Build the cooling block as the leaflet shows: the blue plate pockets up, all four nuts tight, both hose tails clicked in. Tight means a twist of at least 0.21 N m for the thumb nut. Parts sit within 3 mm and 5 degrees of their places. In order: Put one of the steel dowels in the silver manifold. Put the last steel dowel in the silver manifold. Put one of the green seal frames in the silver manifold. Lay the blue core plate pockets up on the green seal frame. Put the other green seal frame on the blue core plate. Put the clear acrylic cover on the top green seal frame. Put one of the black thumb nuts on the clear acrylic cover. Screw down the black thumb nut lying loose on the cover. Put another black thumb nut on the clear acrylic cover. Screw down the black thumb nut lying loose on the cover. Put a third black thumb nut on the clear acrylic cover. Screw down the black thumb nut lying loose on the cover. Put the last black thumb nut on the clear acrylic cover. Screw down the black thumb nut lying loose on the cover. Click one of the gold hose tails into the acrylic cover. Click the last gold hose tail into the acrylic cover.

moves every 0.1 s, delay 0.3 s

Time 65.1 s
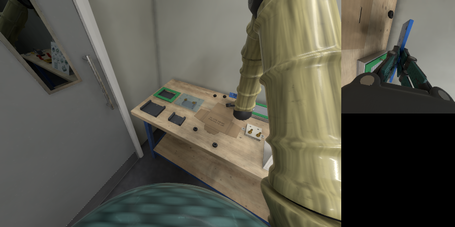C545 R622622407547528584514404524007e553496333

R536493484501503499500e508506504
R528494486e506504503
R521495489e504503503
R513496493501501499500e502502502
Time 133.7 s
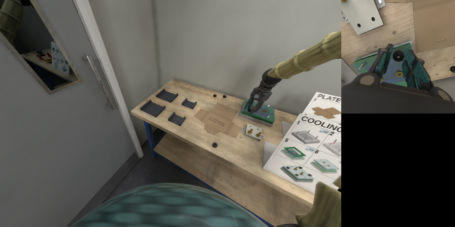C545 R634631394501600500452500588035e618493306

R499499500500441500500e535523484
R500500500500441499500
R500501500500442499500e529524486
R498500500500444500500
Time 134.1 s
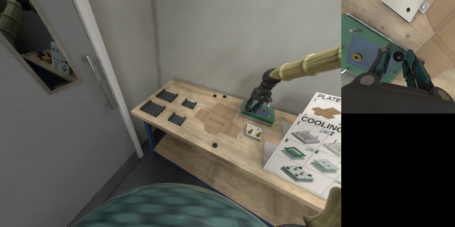C545 R634631394500600500402500518035e635500298

R499499499500443500500
R499499500500444500500e521522490
R499500500500444500500
R500501500500446500500
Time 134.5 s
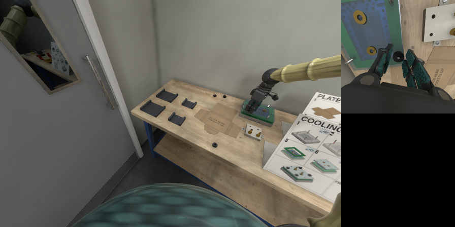C545 R634631394500600500423500436035e647511292

R499500500500446500500e515520493
R499499499500446500500
R499500499500447500500
R499500500501446500500e511516495
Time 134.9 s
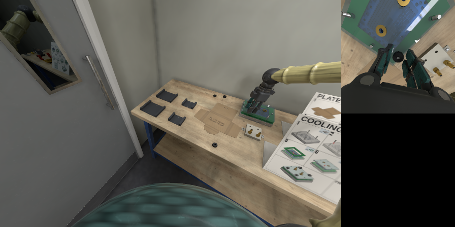C545 R634631394500600500497500400035e655519289

R499500500501449499500
R500500499500455499500e508513496
R499499500500471500483
R499500500500499500500
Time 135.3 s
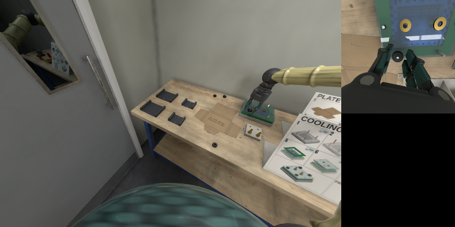C545 R634631394500600500570500428035e660527286

R499499500500527500500
R500499500500544500500e493489503
R500499500500552500500
R500499500500554500500e490484504
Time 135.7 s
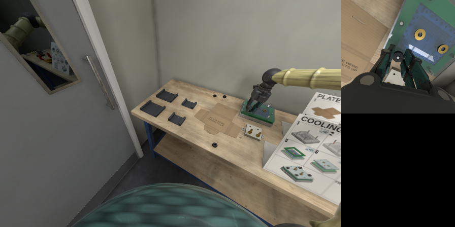C545 R633631394500600500592500461025e662530285

R500499500500555500500
R500499500500555500504e488483505
R500499500500555500500
R500499500500554500500
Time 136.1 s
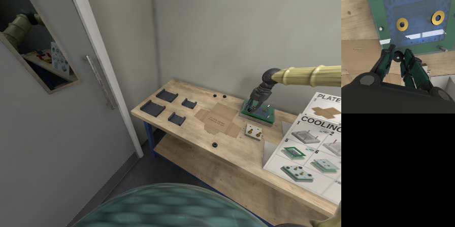C545 R634631394500600500544500410025e659524287

R500499500500554500500e484480507
R500499500500555500500
R500499499500555500500
R500499500500557500500e475477511
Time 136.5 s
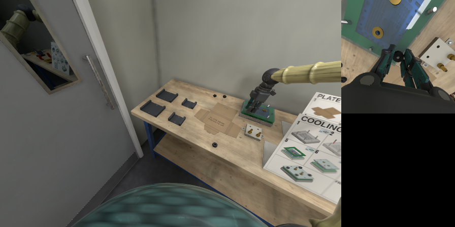C544 R633631394500600500464500407025e653516290

R500499500499559500500
R500499500499560500500e469477515
R500499500499559500500
R500499500499559500500
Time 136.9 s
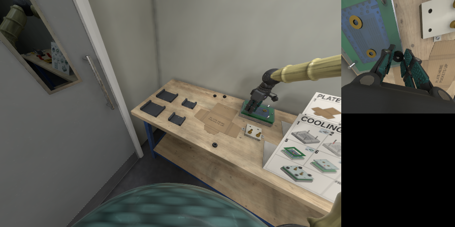C544 R634631394500600501407500463025e644507294

R500499500499560500500e463479518
R500499500500559500500
R500498499500559499500e460483519
R500498499499560499500
